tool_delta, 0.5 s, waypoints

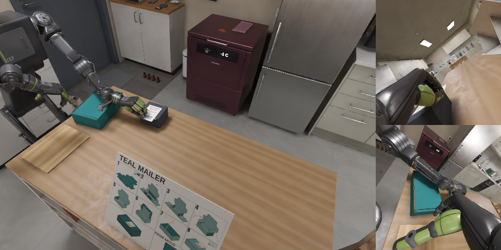R -582 661 780, -1 100 1, 80 1 60, 68, tips 72 -30 100, 22 57 125, 5 50 122, -12 50 118, -27 89 109. L -217 769 816, 67 68 -29, -63 73 26, 0, tips 15 -43 124, 21 -54 125, 4 -55 125, -13 -52 122, -28 -51 110. Base. Camera 1702, 2 71 70, 100 -3 0

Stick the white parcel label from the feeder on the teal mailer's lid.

R500500500t500499499i500500500m500501500r500501500l500500500 L500489490500500500500t501485494i499510496m500506497r501504498l500499500 B500500500
